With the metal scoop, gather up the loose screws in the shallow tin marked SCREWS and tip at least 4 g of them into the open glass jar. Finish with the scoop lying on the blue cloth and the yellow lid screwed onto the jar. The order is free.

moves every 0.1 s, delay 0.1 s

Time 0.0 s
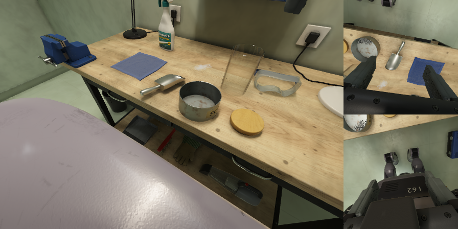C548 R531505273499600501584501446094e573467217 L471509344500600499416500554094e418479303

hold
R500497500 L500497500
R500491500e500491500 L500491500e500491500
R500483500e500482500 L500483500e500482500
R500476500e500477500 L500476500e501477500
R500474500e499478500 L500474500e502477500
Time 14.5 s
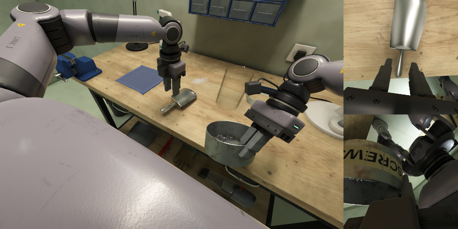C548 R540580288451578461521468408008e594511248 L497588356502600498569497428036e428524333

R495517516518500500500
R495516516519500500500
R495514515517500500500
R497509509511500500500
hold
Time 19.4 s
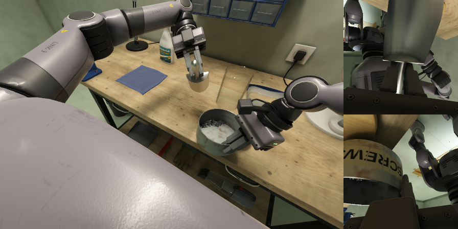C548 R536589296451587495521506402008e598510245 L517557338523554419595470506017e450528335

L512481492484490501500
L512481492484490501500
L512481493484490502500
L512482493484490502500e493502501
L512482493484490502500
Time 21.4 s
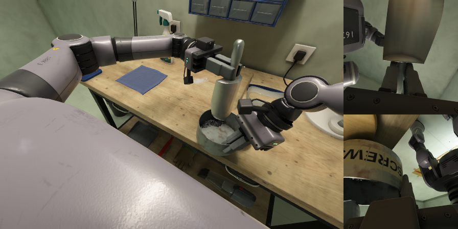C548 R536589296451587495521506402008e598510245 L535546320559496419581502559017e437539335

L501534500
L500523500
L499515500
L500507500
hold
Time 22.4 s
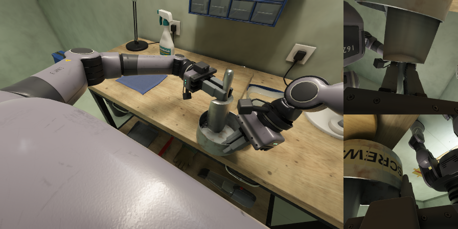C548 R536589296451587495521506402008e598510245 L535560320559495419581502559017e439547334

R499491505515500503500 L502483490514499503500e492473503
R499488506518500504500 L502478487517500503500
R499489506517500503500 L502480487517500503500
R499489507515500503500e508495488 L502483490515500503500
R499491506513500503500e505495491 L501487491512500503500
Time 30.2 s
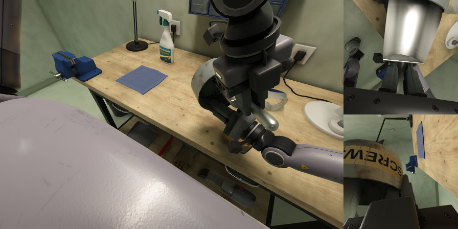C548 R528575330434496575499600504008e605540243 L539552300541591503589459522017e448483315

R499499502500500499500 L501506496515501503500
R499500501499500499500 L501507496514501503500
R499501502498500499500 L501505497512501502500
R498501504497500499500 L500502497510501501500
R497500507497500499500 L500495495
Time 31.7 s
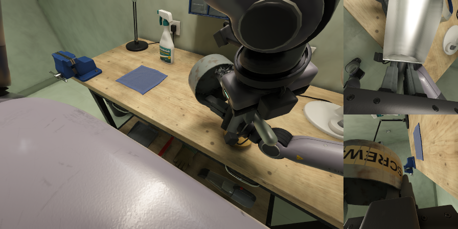C548 R526575334434501575501600499008e603538246 L539553296536589526591460512017e456474303

hold
hold
hold
hold
hold
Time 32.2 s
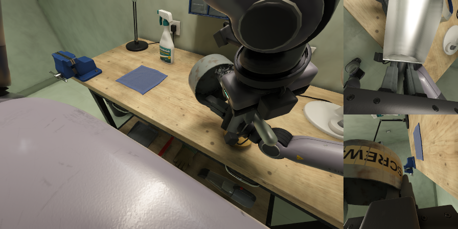C548 R526575334434501575501600499008e603538246 L539553296536590526591460512017e456474303

hold
hold
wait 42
R496500506502500501500 L495510506507500502500
R491500512504500501500 L491520512514500503500
R488500514504500501500 L489522515516500503500
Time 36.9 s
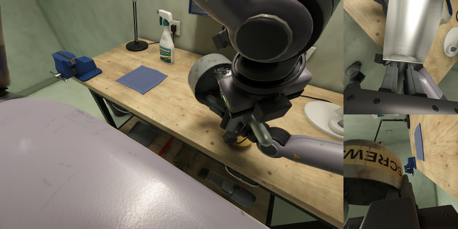C548 R525575336434499575500600501008e602539246 L538556298535588532592461509017e457473302

R489500513503500500500 L489517514513500503500
R490500511502500500500 L490513512510500502500
R492500509 L492509510508499502500e508500496
R496500505 L495504505
L498501501502500501500
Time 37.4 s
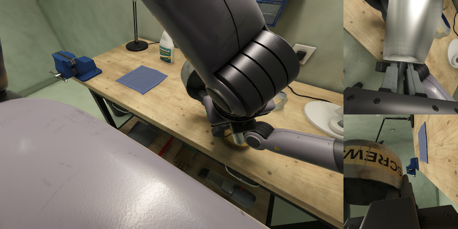C548 R520575342434496575499600505008e596542251 L533563305531582549593464502017e464471295

hold
hold
hold
hold
L500500500
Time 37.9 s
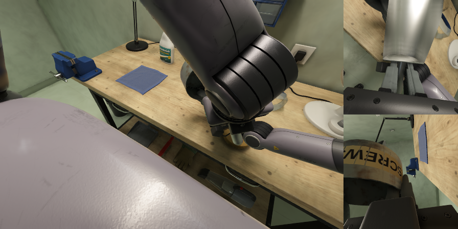C548 R520576342434496575499600505008e595542252 L533563305531581549593464501017e464471295

hold
hold
hold
hold
hold
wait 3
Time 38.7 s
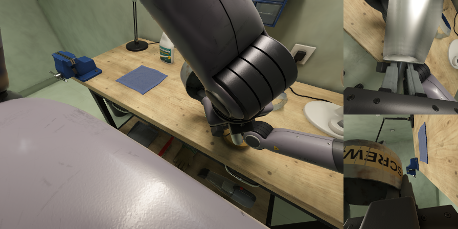C548 R520575342434496575499600505008e595542252 L533563305531581549593464501017e464471295

hold
hold
hold
hold
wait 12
R500499501
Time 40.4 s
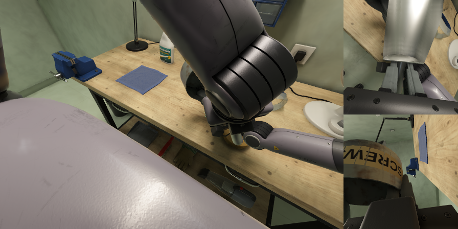C548 R520575342434496575499600505008e595542252 L533563305531581549593464501017e464471295

R499499505499500500500 L500498497501500500500
R497499508498500500500 L500496495502500500500
R497499507497500499500 L500492495504500500500
R500499504496500499500 L501488496505500501500e500498498
R502499500494500499500 L502481497505500501500e497500502
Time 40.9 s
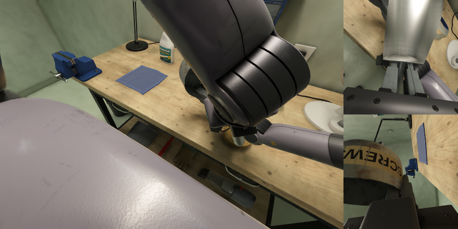C548 R519575345434499575500600501008e594541253 L533561303531580552593464500017e465470293

R503500496493500499500 L502476500506500501500e494498499
R504499494493500499500 L502472504508500501500
R505499492494500499500 L502471506509500502500e494496495
R505499492494500498500 L501472509510500502500e495499501
R505500491493500498500 L500473514509500502500e493501504
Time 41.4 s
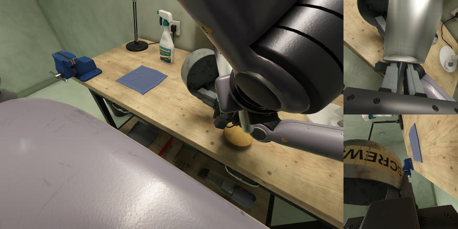C548 R521575342434510574502599489008e596536252 L534548304528573562595468495017e462469292

R505500487492500499500 L497470523506500501500e483506517
R506500482491500499500 L494466533e473508523
R506500479491500498500 L492472542
R506501477491500498500 L491481547501499500500
R509501472488499498500 L490490551502499500500
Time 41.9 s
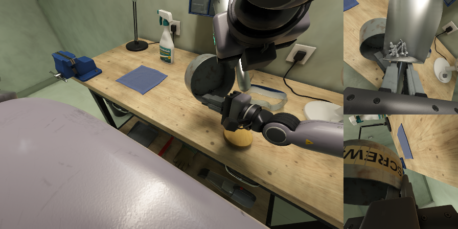C548 R524575333435524572506596474008e601528247 L531533320527569567595470493017e451471300

R511502466485499497500 L490496553503499500500
R513502462484500496500 L489499555
R512503461483500496500 L489498555502500499500
R507505469481500496500 L489499555502500499500e483521521
R501507481481500497500 L490499551503499500500e488520519
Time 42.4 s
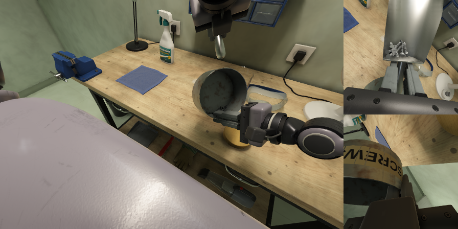C548 R530576317436545563511586450008e607514237 L526531346527568569595470493017e440479311

R494509497481500497500 L494500533
R490510507481500496500 L498499512
R486510511482500496500
R485510513482500496500
R485511513482500497500
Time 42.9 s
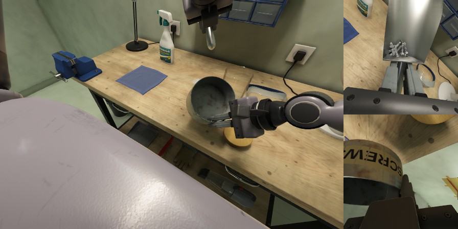C548 R526582316441570540518559421008e602514242 L523532361526566571595470493017e437485316

R486510513482500497500
R487509512482501496500
R486509512482501496500
R486509512482500496500
R487509511483500497500
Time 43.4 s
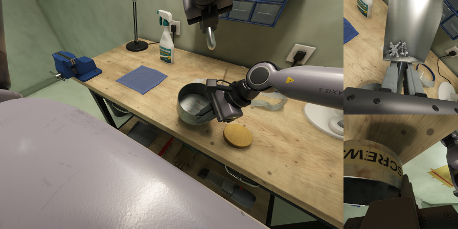C548 R519588322447584512521527406008e587520256 L523532360526566571595470493017e437485316

R489510509486500497500
R492512507490500498500
R496515504495500499500
R499517502
R500519501500501500500
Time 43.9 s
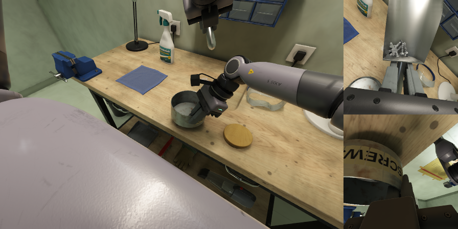C548 R514595326451587495522507403008e569529265 L523532360526566570595470493017e437485316

R500517501
R501511500
R501504500500500499528
hold
hold
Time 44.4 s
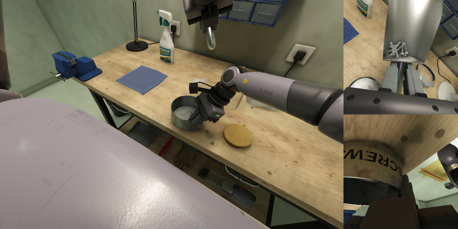C548 R514601326451587495521507403008e568533265 L523531360526566570595470493017e437485316

hold
hold
hold
hold
hold
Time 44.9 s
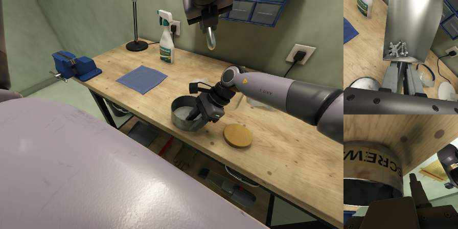C548 R514601326451587495521506402036e568534265 L523532360526566570595470493017e437485316

hold
hold
hold
R501479499
R504460497
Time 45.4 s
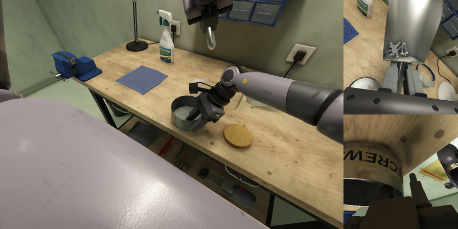C548 R514600326451587495521506402036e568534265 L523532360526566570595470493017e437485316

R514459490
R523471482e530472486
R533481475e539475479
R540488470e543481475
R543491467e543485471
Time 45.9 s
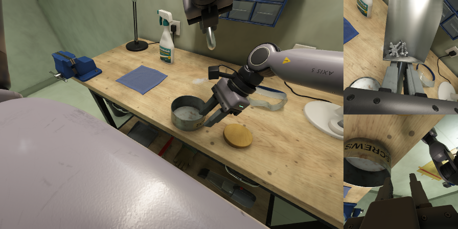C548 R525584318451587495521506402036e581520259 L523532360526566570595470493017e437485316

R544492467e540487468
R544493467e537489466
R544493467e534491464
R544492467e531493462
R544492466e528495461 L502501497499500500500
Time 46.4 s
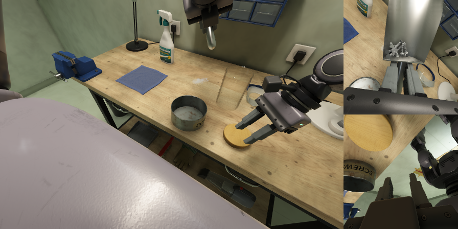C548 R549579301451587496521507402036e602513242 L523531360526566570595470493017e437485316

R544492466e525496460 L514507482497502499500
R544493467e522498460 L527515466494504497500
R544493467e519500460 L533519458493505497500
R544492467e517502459 L533520459492505497500
R543492466e514503460 L532519459492505497500
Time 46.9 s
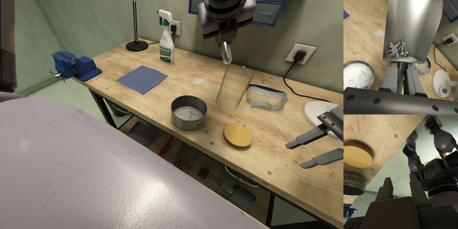C548 R572575283451587496521507402036e616511220 L534538347532571563593466491017e444484316

R543492466e511504461 L532518459492505497500
R543492467e508504463 L532518461492505497500
R543492467e505503465 L531519465492504496500
R543492467 L530520476489504496500
R540493469 L528520489487503496500
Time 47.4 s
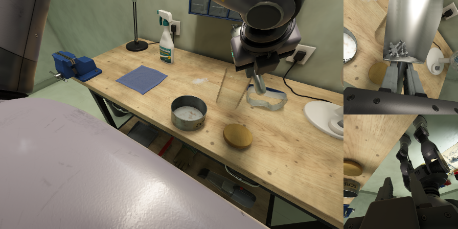C548 R595571266451587496521507402036e622513199 L551548327541577548590458489017e459486316

R525495481 L525520502484502495500
R510498494499500500500 L521519509484501495500
L512511509490500496500
R499500501
L500498500
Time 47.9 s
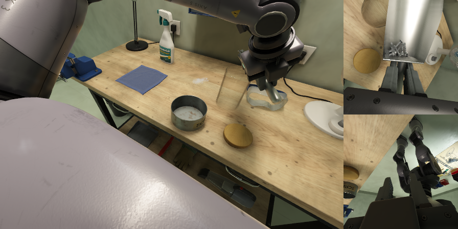C548 R605569259451587495521506402036e623515190 L562557328548583528587450498017e465497322

hold
hold
hold
hold
hold
